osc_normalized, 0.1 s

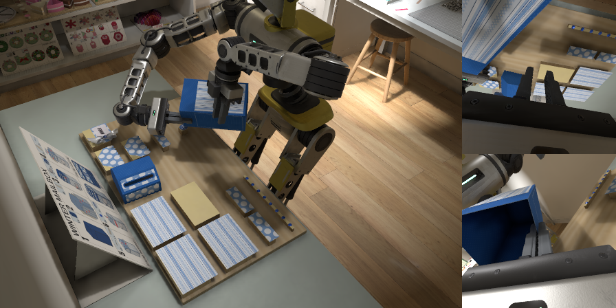R 363 -23 139, -77 64 0, 58 69 -43, 2. L 336 113 231, 20 0 -98, 4 100 1, 21. Base. Camera 854 924 1018, -41 -59 -70, -83 56 2

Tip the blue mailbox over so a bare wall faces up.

[-0.009, -0.009, 0.000, -0.224, 0.189, 0.002, 1.00, 0.056, 0.138, -0.070, -0.061, -0.060, 0.204, 0.61, 0.000, 0.000, 0.000]
